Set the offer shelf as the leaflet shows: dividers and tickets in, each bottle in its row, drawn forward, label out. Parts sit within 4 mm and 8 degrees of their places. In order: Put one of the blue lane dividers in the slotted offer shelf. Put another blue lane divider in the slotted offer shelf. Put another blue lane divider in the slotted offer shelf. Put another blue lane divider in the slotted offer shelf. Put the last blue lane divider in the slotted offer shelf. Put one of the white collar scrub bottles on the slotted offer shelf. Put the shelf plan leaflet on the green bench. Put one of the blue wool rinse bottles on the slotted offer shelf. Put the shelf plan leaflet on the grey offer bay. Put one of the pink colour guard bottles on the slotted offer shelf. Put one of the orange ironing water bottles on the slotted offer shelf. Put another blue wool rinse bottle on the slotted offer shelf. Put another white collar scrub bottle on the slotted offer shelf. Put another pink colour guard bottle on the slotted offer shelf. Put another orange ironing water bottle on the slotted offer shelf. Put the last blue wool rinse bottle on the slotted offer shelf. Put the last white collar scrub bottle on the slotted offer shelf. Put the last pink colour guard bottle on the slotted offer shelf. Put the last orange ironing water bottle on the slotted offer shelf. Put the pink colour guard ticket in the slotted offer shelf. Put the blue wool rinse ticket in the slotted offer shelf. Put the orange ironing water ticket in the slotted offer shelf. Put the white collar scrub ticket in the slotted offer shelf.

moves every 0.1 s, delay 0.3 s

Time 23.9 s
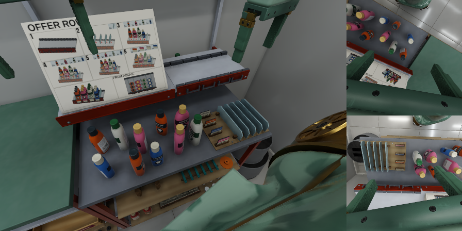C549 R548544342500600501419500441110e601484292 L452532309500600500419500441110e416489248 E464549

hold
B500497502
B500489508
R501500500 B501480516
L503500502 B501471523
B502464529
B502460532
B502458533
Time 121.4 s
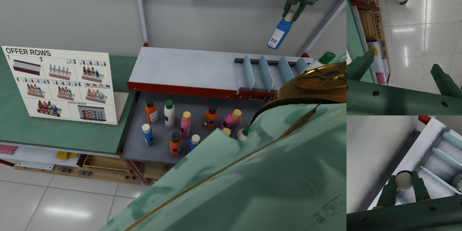C556 R610570409532591528566500425029e606524322 L381529226500600500460500409110e391502161 E459556

hold
hold
hold
hold
hold
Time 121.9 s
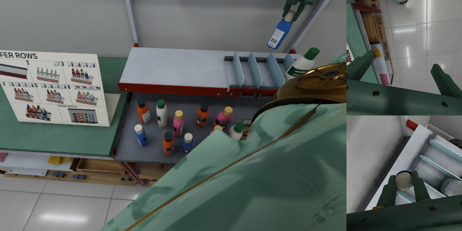C556 R610569409532591528566500424029e607524322 L381530227500600500459500409110e393502161 E459556

hold
hold
R501499499500501500500
R503499496500505500500
R505499492500511500500
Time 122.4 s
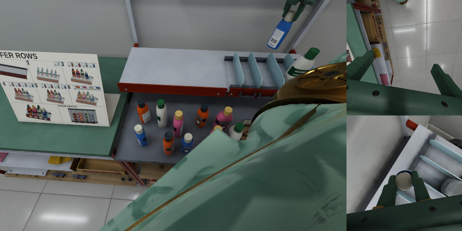C556 R610569409532591528566500424029e607524322 L381530227500600500459500409110e392502161 E459556

R509499488500518500500
R513498484500523500500
R515498481500527500500
R516499479500530500500
R516499478500531500500
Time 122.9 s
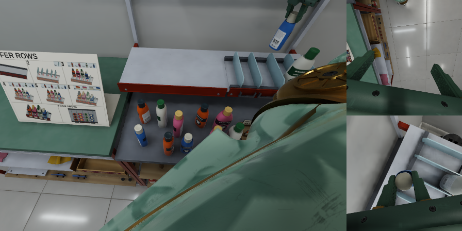C556 R613569406536591522552500415029e607524322 L381530226500600500459500409110e392502161 E459556

R516499478500531500500
R516499479500532500500e496491502
R515499479500531500500
R514498478499531500500
R514499478499531500500e496495503
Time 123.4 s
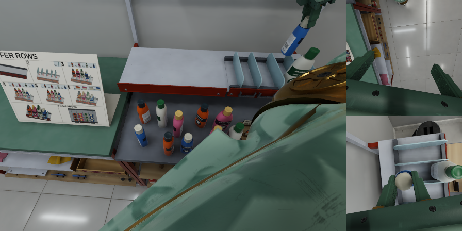C556 R622569394542591498493501400029e606521323 L381530226500600500459500409110e392502161 E459556

R514500479500531500500
R514499479500531500500
R512500478500531500500
R511501478500531500500
R510501478500531500500
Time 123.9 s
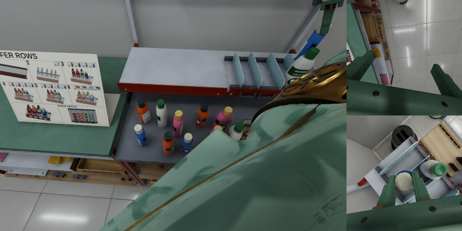C556 R630569382533591475438501421029e604519324 L381529226500600500459500409110e392502161 E459556

R508503479499530500500
R506504481499528500500
R504505485500525500500
R503507489500519500500
R501509493500512500500
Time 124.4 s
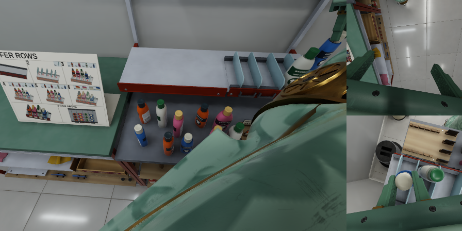C556 R635570370513591460405500469029e605520323 L381529226500600500459500409110e392502161 E459556

R500506496500506500500
R500501499
hold
hold
R500507497
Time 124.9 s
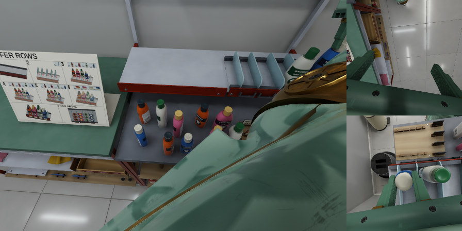C556 R636574366503591458400500494029e606522322 L381529226500600500459500409110e392502161 E459556

R500516495
R500522497
R500525499
R500522500
R500515500
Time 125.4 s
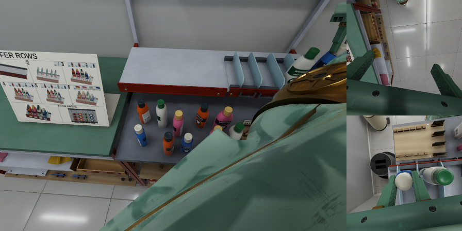C556 R636578365503591458400500494029e607523321 L381529226500600500459500409110e392502161 E459556

R500510500
R500508499
R500504499
hold
R500501500499500500500
